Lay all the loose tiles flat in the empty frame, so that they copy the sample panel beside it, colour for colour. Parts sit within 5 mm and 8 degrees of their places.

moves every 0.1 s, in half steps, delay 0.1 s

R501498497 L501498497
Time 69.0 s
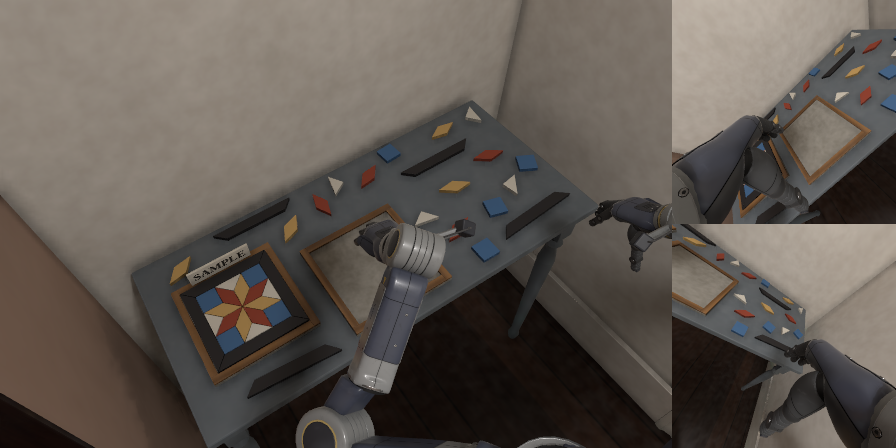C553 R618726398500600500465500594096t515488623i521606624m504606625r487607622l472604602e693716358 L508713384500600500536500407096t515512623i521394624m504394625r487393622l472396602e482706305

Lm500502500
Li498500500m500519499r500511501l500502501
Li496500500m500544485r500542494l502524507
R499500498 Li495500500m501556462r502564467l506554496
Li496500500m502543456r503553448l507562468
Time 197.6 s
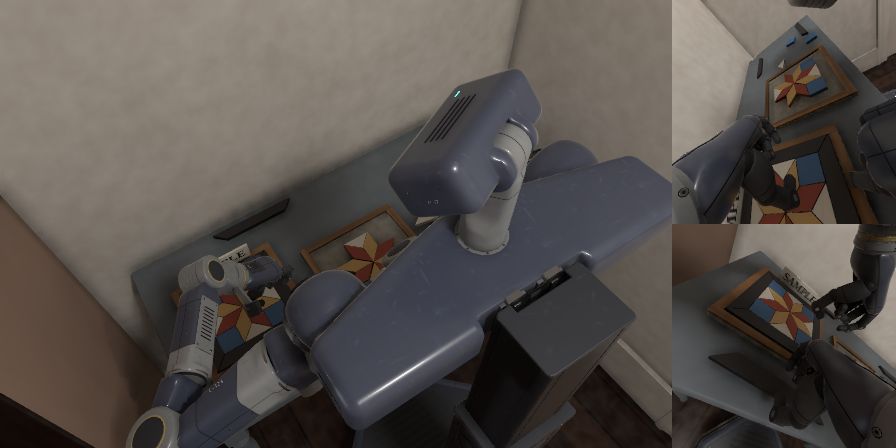C553 R452775362500600500456500590019t517523606i517571607m506543575r490540566l479539559e519731393 L444760396501600500430500428033t516486608i516420610m506457574r490460566l478461559e420703303

R503522497498500501500
R502522499
R503518501
R502510499t500501500
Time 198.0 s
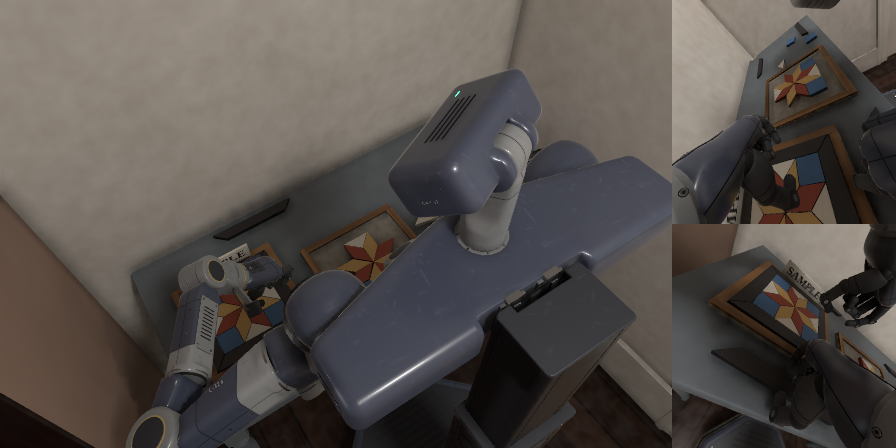C553 R452780362500600500456501590019t517523606i517571607m506543575r490540566l479539559e521732392 L444760396501600500430500428033t516486608i516420610m506457574r490460566l478461559e420703303

R502504499t500503499i500497499m500500499
R502502499t500502500i500498500m500501500
Rt500502499i500497499m500500499
Rt500500501i500500501m500500501
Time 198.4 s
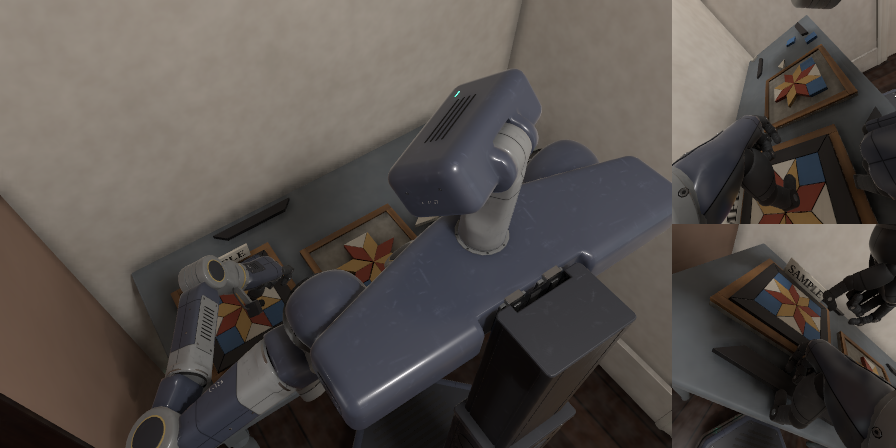C553 R452781362500600499456501590016t517525606i517568607m506544574r490540566l479539559e521732392 L444760396501600500430500428033t516486608i516420610m506457574r490460566l478461559e420703303

Rt500501500i500498500m500500499
Rt500503499i500497499m500500497r500500498l500500498
Rr500500497
Rt501504499i501497499m500500497l500500497
Ri500497500m500500497r500500497
R504496500t500504500m500500497l500501498
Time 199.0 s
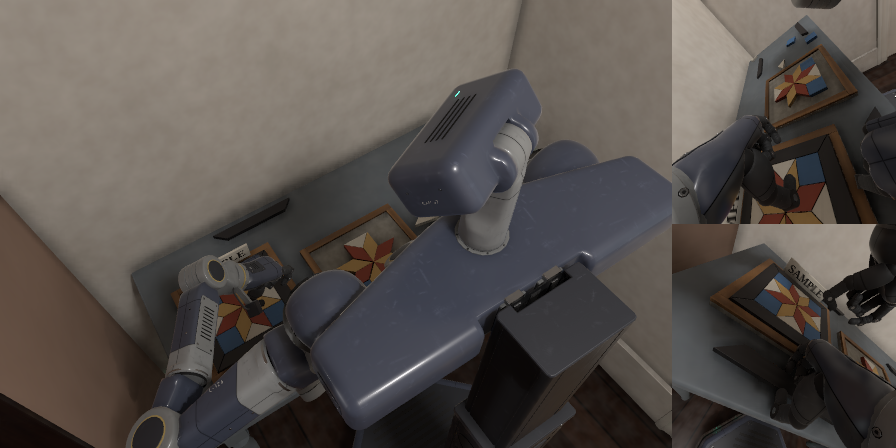C553 R452781362500600499456501590014t517526606i517567607m506544571r491540563l479539557e521732392 L444760396501600500430500428033t516486608i516420610m506457574r490460566l478461559e420703303

R503492501t500505499i500495499m500500497r499501498l500501498
R502484499t500506498i501494498m500500497r499501498l500501498
R502478499t500507497i501493497r500501498l500501498
R502484499t501508497m500501498r500501497l500501498
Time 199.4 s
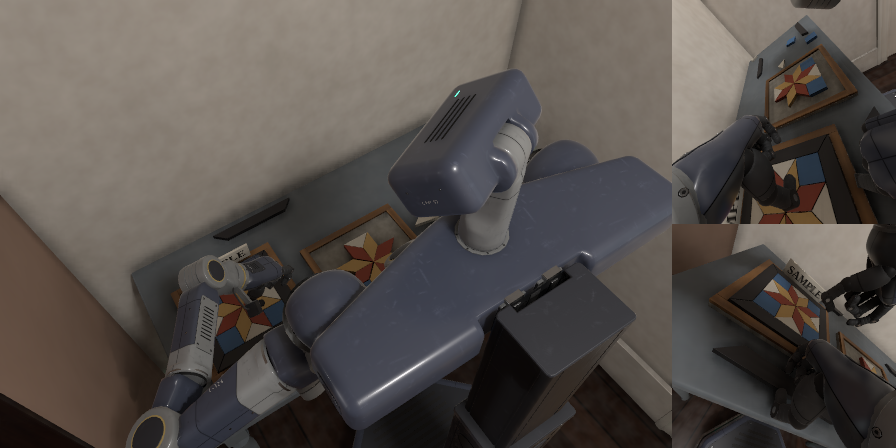C553 R452780362500600499456501590013t517527607i517566608m506544567r490541561l478540555e521732392 L444760396501600500430500428033t516486608i516420610m506457574r490460566l478461559e420703303

R502492499t501509497i502492497m500501498l500501498
Rm500501498r500501498l500501498
R504498499m500501498r500501498
R504496500
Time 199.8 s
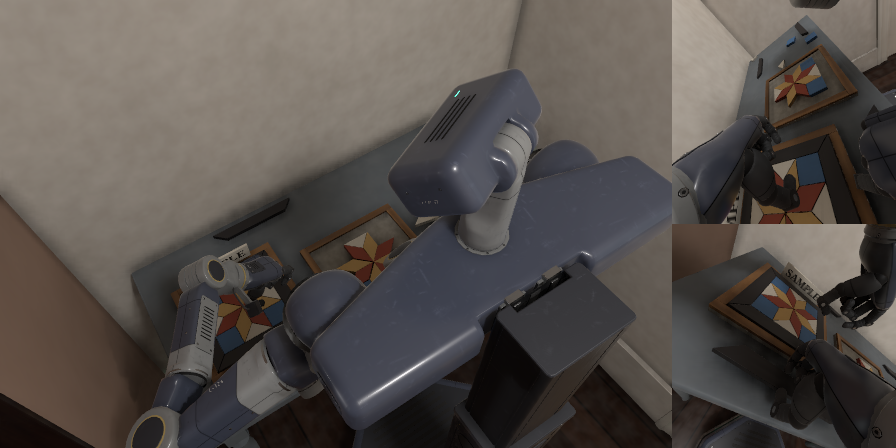C553 R452778362500600499456501590013t517527607i518566608m506545565r490542558l478542552e520732393 L444760396501600500430500428033t516486608i516420610m506457574r490460566l478461559e420703303

R508482504
R516468509
R541464525500498500500
R569470543502496499500e539528554
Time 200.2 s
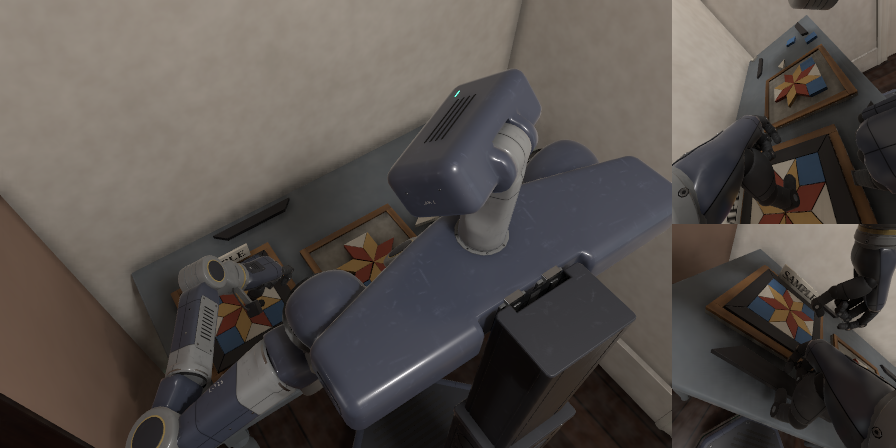C553 R454774363500600499456501590014t517527607i518566608m506545563r490543556l478542552e521732394 L444760396501600500430500428033t516486608i516420610m506457574r490460566l478461559e420703303

R587480557502494499500
R598492564
R602500567501496497500
R601500565501494497500
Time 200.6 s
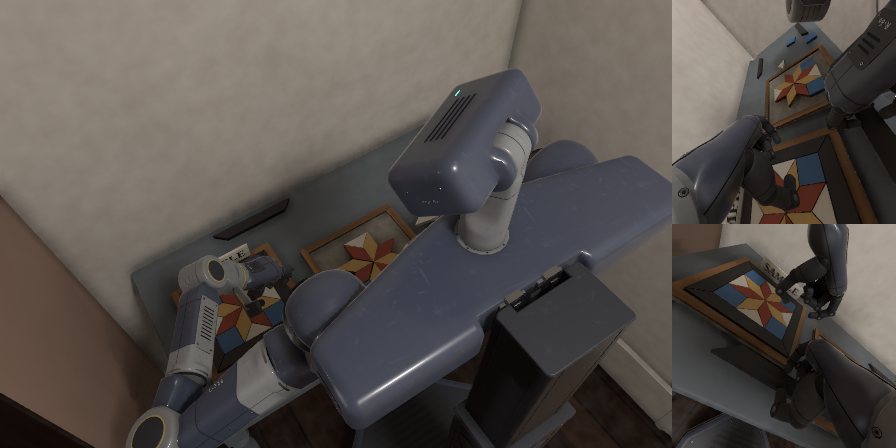C553 R471770374500600500453500588014t517527607i518566608m506545563r490543556l478542552e534741406 L444760396501600500430500428033t516486608i516420610m506457574r490460566l478461559e421703303

R595500561502494499500
R589500556502496499500e632544483
R574500545e631540440
R554500531e616528404
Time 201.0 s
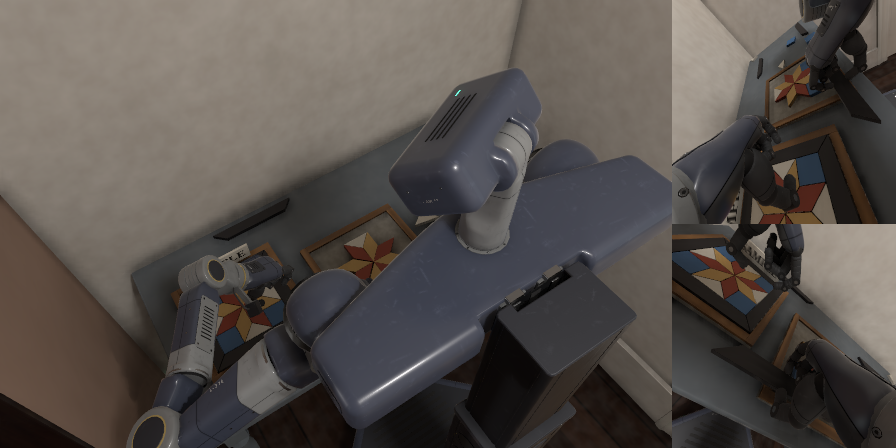C553 R491770388501600500450500586014t517527607i518566608m506545563r490543556l478542552e561751409 L444760396501600500430500428033t516486608i516420610m506457574r490460566l478461559e421703303

R541500523e604514365
R536498523e594494339
R537498525e575478357
R547506529e567468394
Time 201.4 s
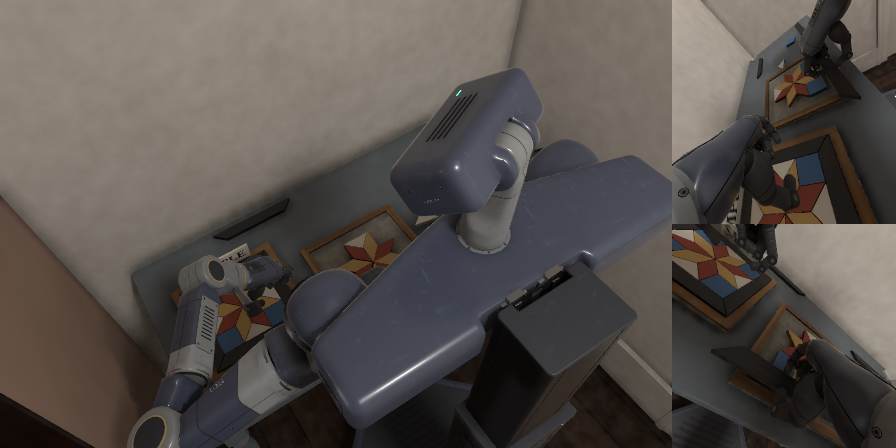C553 R501770394501600500450501586014t517527607i518566608m506545563r490543556l478542552e584754382 L444760396501600500430500428033t516486608i516420610m506457574r490460566l478461559e421703303

R556512535e568462419
R550516532
R533520520
R515516507
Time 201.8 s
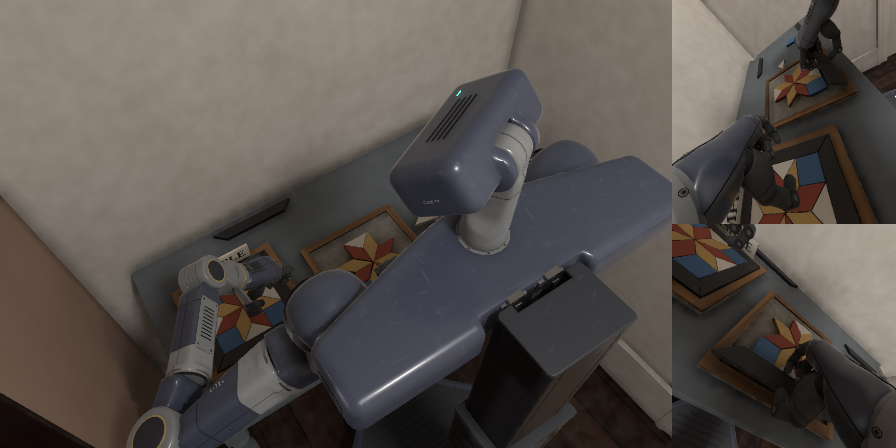C553 R511772401501600500449500586014t517527607i518566608m506545563r490543556l478542552e597746363 L444760396501600500430500428033t516486608i516420610m506457574r490460566l478461559e421703303

R507506502
hold
hold
hold
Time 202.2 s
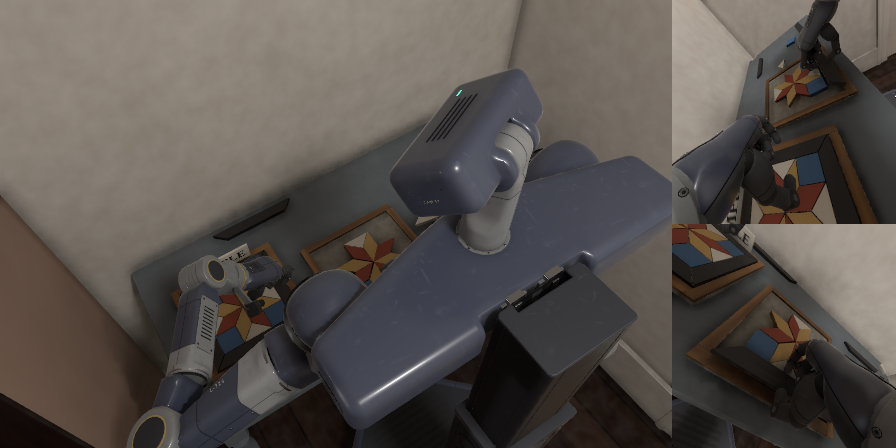C553 R513774402501600501450500586014t517527607i518566608m506545563r490543556l478542552e600745361 L444760396501600500430500428033t516486608i516420610m506457574r490460566l478461559e421703303

R502502499502502499500
R502504499502504499500
R500504500
R501504502
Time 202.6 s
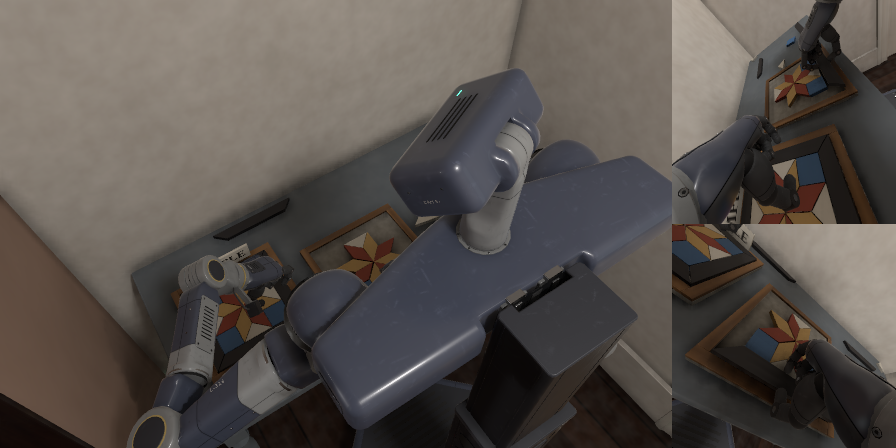C553 R513775402502600501451500587014t517527607i518566608m506545563r490543556l478542552e600745361 L444760396501600500430500428033t516486608i516420610m506457574r490460566l478461559e421703303

R501502504
R501502504
R501502502
R502504499
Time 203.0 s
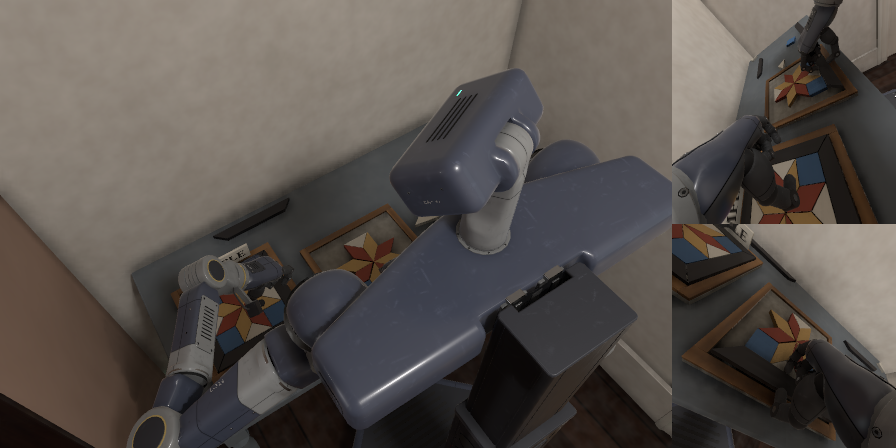C553 R513776403502600501451500587014t517527607i518566608m506545563r490543556l478542552e599745361 L444760396501600500430500428033t516486608i516420610m506457574r490460566l478461559e421703303

R503504497
R503504497t501507497i500494497m500500499
Rt500502499i500498499m500500499
Rt500499500i500501500m500500501
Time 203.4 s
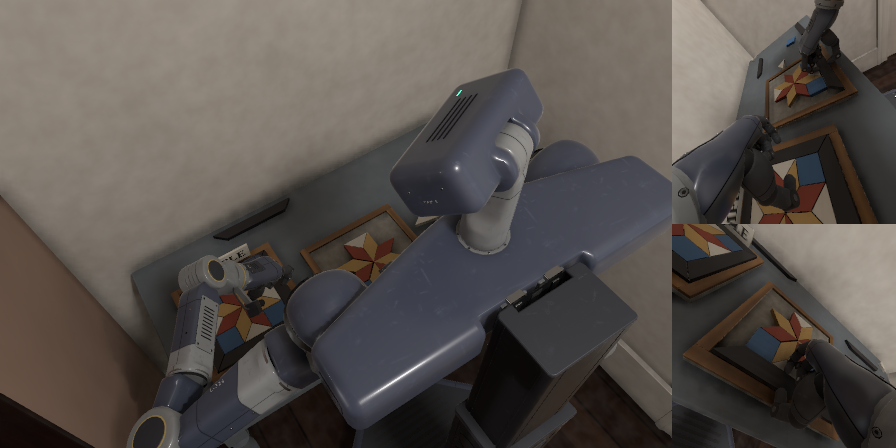C553 R513777403502600501451500587014t517527607i518566608m506545563r490543556l478542552e600745361 L444760396501600500430500428033t516486608i516420610m506457574r490460566l478461559e421703303

Rt500498500i501502500m500500501
Rt500497500i500503500
Ri499503500m500499504r500499502l500498503
Rm500498507r500498507l500499503
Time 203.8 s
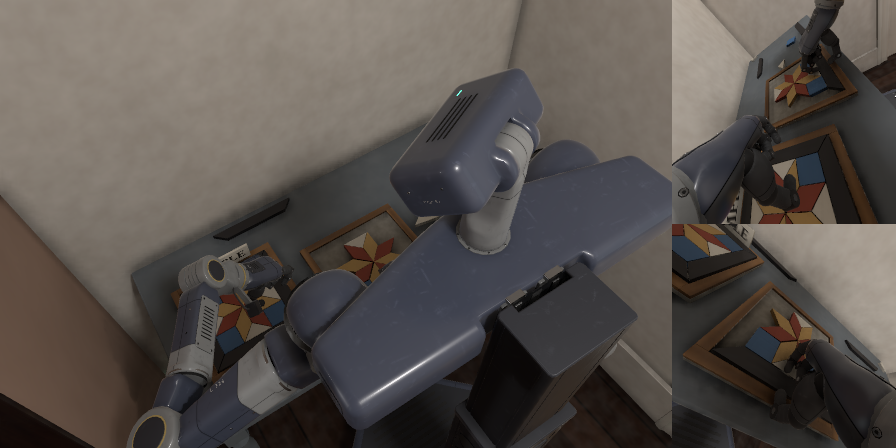C553 R513777403502600501451500587017t517525607i518568608m506545564r490543556l478542552e600745361 L444760396501600500430500428033t516486608i516420610m506457574r490460566l478461559e421703303

Rm500498508r500498506l501498505
Rt500500499m500500505l500500503
Rm500500503r500500502
Rr500500502l500500502
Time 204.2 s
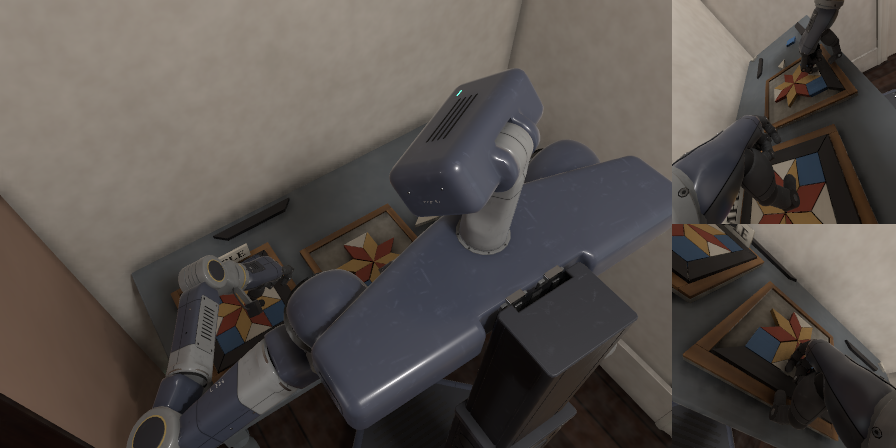C553 R513777403502600501451500587017t517524606i517570608m506544572r490540563l478540556e600745361 L444760396501600500430500428033t516486608i516420610m506457574r490460566l478461559e421703303

hold
hold
R503482501500496500500l501499501
R507460506500490500500
R517444528500478500500r500500501
